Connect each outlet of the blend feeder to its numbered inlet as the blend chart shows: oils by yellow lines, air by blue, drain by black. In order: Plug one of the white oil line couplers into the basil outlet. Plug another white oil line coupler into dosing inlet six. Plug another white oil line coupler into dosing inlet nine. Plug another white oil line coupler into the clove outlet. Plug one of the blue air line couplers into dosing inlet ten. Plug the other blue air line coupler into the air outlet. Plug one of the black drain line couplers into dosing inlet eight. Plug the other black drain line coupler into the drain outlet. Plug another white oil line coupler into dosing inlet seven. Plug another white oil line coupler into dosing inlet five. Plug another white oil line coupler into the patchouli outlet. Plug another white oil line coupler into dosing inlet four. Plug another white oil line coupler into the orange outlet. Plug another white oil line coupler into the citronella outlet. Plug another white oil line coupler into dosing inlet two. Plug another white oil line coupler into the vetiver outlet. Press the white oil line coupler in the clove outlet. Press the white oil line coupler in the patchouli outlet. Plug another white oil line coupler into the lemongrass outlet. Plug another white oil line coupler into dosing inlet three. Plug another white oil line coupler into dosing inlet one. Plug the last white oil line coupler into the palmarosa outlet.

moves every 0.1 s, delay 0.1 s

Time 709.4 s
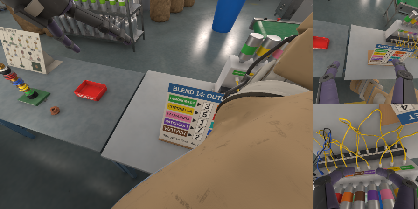C553 R642581332517595527415500553044t500469630i500530631e583482310 L465539324533582548594475478126t500575646i500426647e428487231 E455552

hold
hold
hold
hold
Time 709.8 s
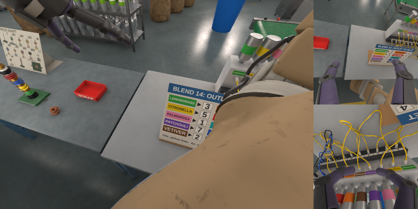C553 R643581332517595526416500554044t500469630i500530631e583482311 L465539324533581548594475478126t500575646i500426647e428487231 E455552

hold
hold
hold
hold
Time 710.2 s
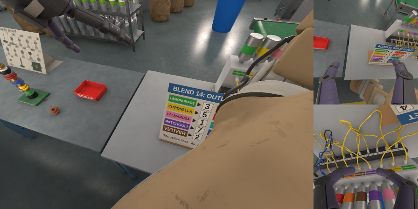C553 R643581332517595526416500554044t500469630i500530631e583482311 L465539324533582548594475478126t500575646i500426647e428487231 E455552

hold
hold
hold
hold
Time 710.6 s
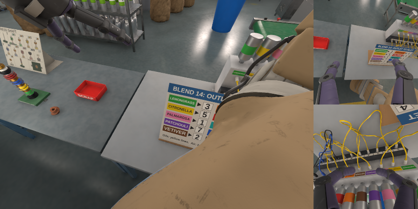C553 R643581332517595526416500554044t500469630i500530631e583482311 L465539324533582548594475478126t500575646i500426647e428487231 E455552

done
